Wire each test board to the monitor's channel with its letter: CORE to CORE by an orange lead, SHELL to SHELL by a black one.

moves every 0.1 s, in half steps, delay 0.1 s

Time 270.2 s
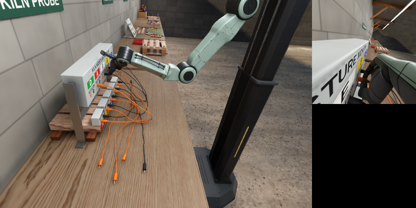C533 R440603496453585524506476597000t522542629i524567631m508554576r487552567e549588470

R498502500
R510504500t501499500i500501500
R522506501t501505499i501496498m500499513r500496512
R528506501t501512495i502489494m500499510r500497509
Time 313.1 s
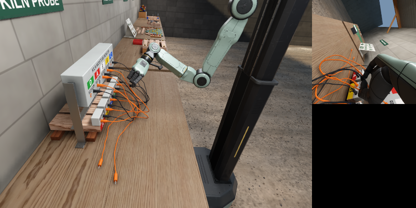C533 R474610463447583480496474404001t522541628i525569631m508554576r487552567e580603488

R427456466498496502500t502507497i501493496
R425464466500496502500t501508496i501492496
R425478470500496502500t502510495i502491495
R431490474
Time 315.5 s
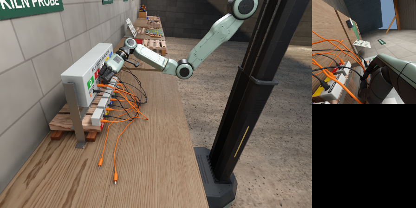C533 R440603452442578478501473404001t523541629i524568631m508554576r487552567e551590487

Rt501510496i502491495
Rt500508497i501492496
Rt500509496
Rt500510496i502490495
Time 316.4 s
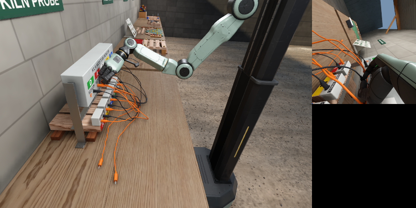C533 R440603452442578478501473404001t523541629i524568631m508554576r487552567e550589487

R498496500t503526485i503477484
R498492500t503527484i502476483
R496494500
Rt504528483i505475482
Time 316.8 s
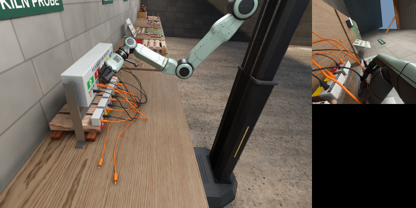C533 R440602452442578478501473404001t522541630i525568632m508554576r487552567e550589487

hold
R496498500
R494496500500500502500
R492496500
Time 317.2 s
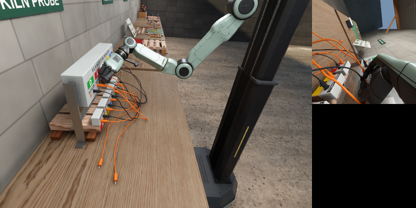C533 R440602452442578478501473404001t522541630i525568632m508554576r487552567e550589487

R490498500
hold
R492500500
hold
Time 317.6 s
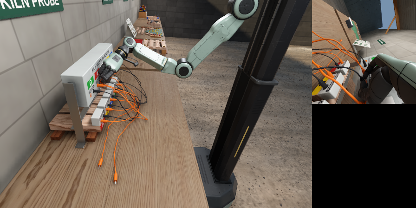C533 R439602452442578478501473404000t522541630i525567632m508554576r487552567e549589487

hold
R492502500
R490502500t502521488i503483488m500499504r500498503
Rt501507495i501497496m500498509r500496505
R492504500t500498499i499507499m500499508r500499508
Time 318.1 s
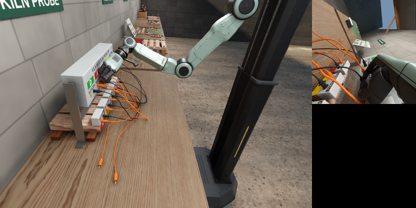C533 R439602452441578478501473404000t523541630i525567632m508553576r487552568e549589487

R504506498t499497499i498508499m500500507r500499507
R516508496t500504499i500497499m500501506r500500509
R524510497t501513495i502486495m500500502r500500503
R524506499t503521490i504478490m500500497r500501498
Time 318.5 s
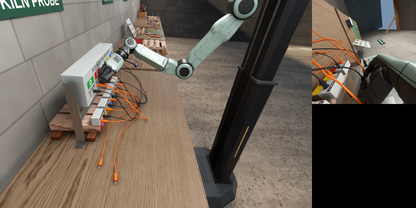C533 R440603452441578478501473404003t522540628i524573630m508552586r487549576e551590487

R516504500t503521489i504480489r500500496
R504500500t502515492i503486492m500500496r500500497
R502496500t503515492i503487492m500500496r500500497
R500492500t504516492i503486491m500500496r500501497
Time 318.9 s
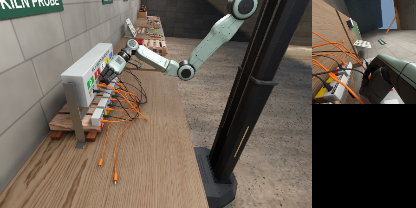C533 R443605452442578478501473404000t521549625i526562628m508552583r487549574e553591487

R496490500t503513494i502489494m500500496r500501497
R490490500t503509496i502492496m500500496r500501497
R486492500r500501497
R482494500t503512495i501490494m500501497r500501497
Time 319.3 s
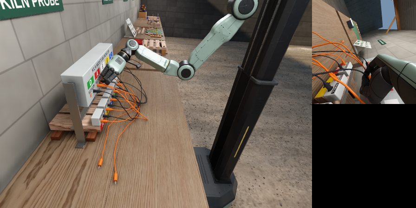C533 R443604452442578478501473404000t522549626i527561629m508552578r487550571e553591487

R478496499t502515493i501488493
R474498499t502517492i501486491m500502499r500501498
R470498499t503518491i502484490m500501500
R466496499t503519490i503484489
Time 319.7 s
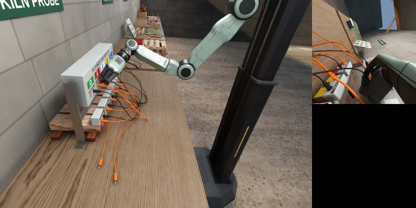C533 R442605452442578477501473404000t522549626i526561629m508554575r487551568e552590487

R466496499
hold
R466496499
hold
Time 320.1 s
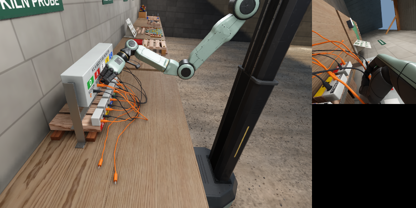C533 R442605452441578477501473404000t523549626i526560629m508554576r486552567e552590487

hold
R466498499
hold
R466498499
R464498499
